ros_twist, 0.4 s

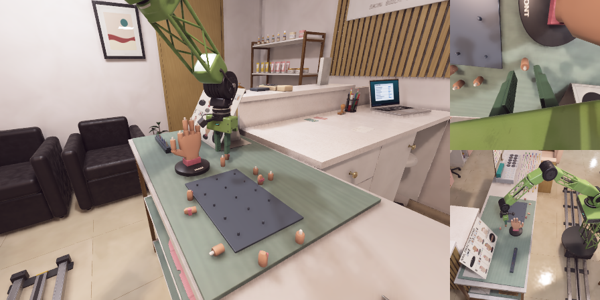R 986 196 70, 0 0 -100, -15 99 0, 33. Base. Camera 525 -340 362, 61 70 -37, 74 -67 -3

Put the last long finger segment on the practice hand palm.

twist: {linear: {x: -0.002, y: 0.000, z: -0.088}, angular: {x: -0.02, y: -0.01, z: 0.02}}
gripper: {position: 0.033}
cmd_vel: {linear: {x: 0.000, y: 0.000}, angular: {z: 0.000}}
